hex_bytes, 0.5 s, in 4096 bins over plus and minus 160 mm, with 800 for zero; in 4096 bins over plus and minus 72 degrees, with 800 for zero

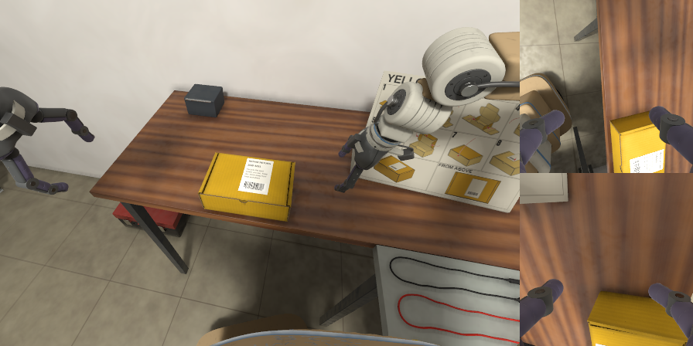R 202 426 372, -17 94 29, -25 25 -94, 80, tips 0 -49 146, 0 48 147. L -324 287 272, 4 94 33, 20 -33 92, 79, tips 0 48 146, 0 -48 147. Base. Camera 1408, 0 76 65, 100 0 0

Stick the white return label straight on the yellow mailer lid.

80E7FA7FD8008008005CF8008008008008008008068018038008008005E8800800800800800800800800800
